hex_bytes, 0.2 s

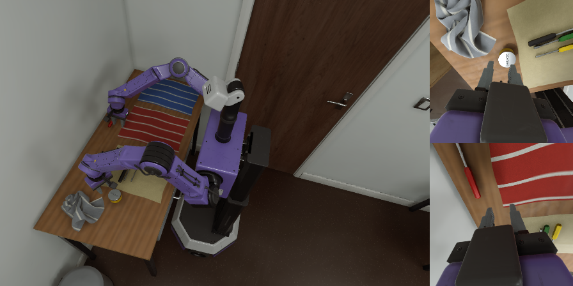R -372 1159 883, -12 99 2, 97 12 -21, 36. L -346 1115 481, 0 100 0, 67 0 74, 35. Base. Camera 1365, 11 82 56, 99 -14 0

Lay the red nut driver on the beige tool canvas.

9286EB8AF82280C7FB9CF800800800800800800A1D800800800
